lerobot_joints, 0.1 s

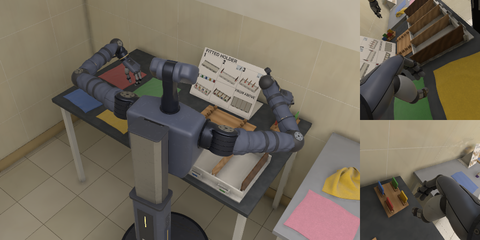R joints 68 49 -55 102 -147 107 -79, 610 -348 216, 26 4 -96, 41 -91 8, 23, tips 15 28 124, 24 65 125, 6 66 125, -10 40 66, -21 39 60. L joints 74 78 -69 81 123 -94 -86, 449 450 183, 0 0 -100, 2 100 0, 26, tips 15 -27 124, 23 -68 125, 6 -67 125, -10 -40 66, -21 -39 59. Torso joints 679. Base. Camera -894 -510 1336, 68 33 -66, 46 -89 2
{"right_j1.pos": 67.6, "right_j2.pos": 49.4, "right_j3.pos": -55.4, "right_j4.pos": 101.9, "right_j5.pos": -147.3, "right_j6.pos": 106.8, "right_j7.pos": -79.0, "right_grip.pos": 24, "right_thumb_x.pos": 14.7, "right_thumb_y.pos": 27.9, "right_thumb_z.pos": 124.5, "right_index_x.pos": 23.6, "right_index_y.pos": 65.3, "right_index_z.pos": 125.1, "right_middle_x.pos": 6.0, "right_middle_y.pos": 65.8, "right_middle_z.pos": 125.4, "right_ring_x.pos": -9.9, "right_ring_y.pos": 40.3, "right_ring_z.pos": 66.3, "right_little_x.pos": -21.4, "right_little_y.pos": 38.9, "right_little_z.pos": 59.8, "left_j1.pos": 74.0, "left_j2.pos": 77.9, "left_j3.pos": -68.5, "left_j4.pos": 80.5, "left_j5.pos": 123.0, "left_j6.pos": -93.5, "left_j7.pos": -86.4, "left_grip.pos": 27, "left_thumb_x.pos": 14.7, "left_thumb_y.pos": -26.6, "left_thumb_z.pos": 124.1, "left_index_x.pos": 23.3, "left_index_y.pos": -67.5, "left_index_z.pos": 125.2, "left_middle_x.pos": 6.4, "left_middle_y.pos": -66.9, "left_middle_z.pos": 125.1, "left_ring_x.pos": -10.1, "left_ring_y.pos": -39.9, "left_ring_z.pos": 66.0, "left_little_x.pos": -21.0, "left_little_y.pos": -39.0, "left_little_z.pos": 59.4, "t1.pos": 679.0, "forward.pos": 0.0, "left.pos": 0.0, "turn_left.pos": 0.0}

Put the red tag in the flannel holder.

{"right_j1.pos": 70.4, "right_j2.pos": 46.3, "right_j3.pos": -60.8, "right_j4.pos": 96.6, "right_j5.pos": -148.1, "right_j6.pos": 107.8, "right_j7.pos": -70.2, "right_grip.pos": 24, "right_thumb_x.pos": 14.9, "right_thumb_y.pos": 27.9, "right_thumb_z.pos": 123.9, "right_index_x.pos": 23.6, "right_index_y.pos": 65.6, "right_index_z.pos": 125.1, "right_middle_x.pos": 6.0, "right_middle_y.pos": 66.0, "right_middle_z.pos": 124.8, "right_ring_x.pos": -10.2, "right_ring_y.pos": 40.3, "right_ring_z.pos": 66.7, "right_little_x.pos": -21.2, "right_little_y.pos": 39.0, "right_little_z.pos": 60.2, "left_j1.pos": 74.0, "left_j2.pos": 77.9, "left_j3.pos": -68.5, "left_j4.pos": 80.4, "left_j5.pos": 123.0, "left_j6.pos": -93.6, "left_j7.pos": -86.4, "left_grip.pos": 27, "left_thumb_x.pos": 14.6, "left_thumb_y.pos": -26.7, "left_thumb_z.pos": 124.1, "left_index_x.pos": 23.2, "left_index_y.pos": -67.9, "left_index_z.pos": 125.1, "left_middle_x.pos": 6.4, "left_middle_y.pos": -66.9, "left_middle_z.pos": 125.1, "left_ring_x.pos": -10.2, "left_ring_y.pos": -40.1, "left_ring_z.pos": 65.8, "left_little_x.pos": -20.7, "left_little_y.pos": -39.1, "left_little_z.pos": 59.4, "t1.pos": 678.5, "forward.pos": -0.1, "left.pos": 0.0, "turn_left.pos": 0.0}
